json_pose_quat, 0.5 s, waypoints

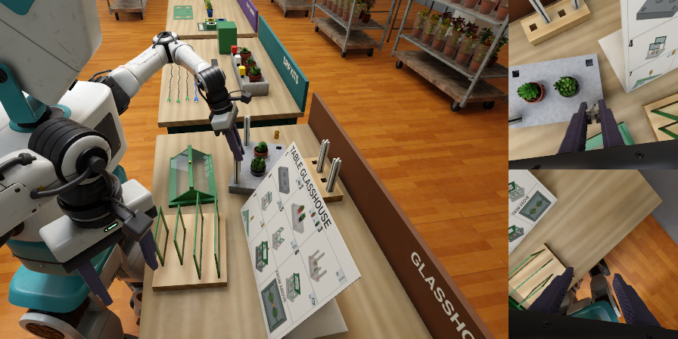R 301 -209 302, 0 0 -100, -57 -82 0, 72. L 393 320 158, 30 0 -96, 0 -100 0, 19. Base. Camera 522 -442 768, -8 75 -66, 99 13 3
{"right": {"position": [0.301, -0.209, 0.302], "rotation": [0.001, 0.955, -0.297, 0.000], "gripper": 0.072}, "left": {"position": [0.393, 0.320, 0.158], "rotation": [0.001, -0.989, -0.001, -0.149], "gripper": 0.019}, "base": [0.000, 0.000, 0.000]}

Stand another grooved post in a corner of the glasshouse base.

{"left": {"position": [0.393, 0.320, 0.145], "gripper": 0.001}}
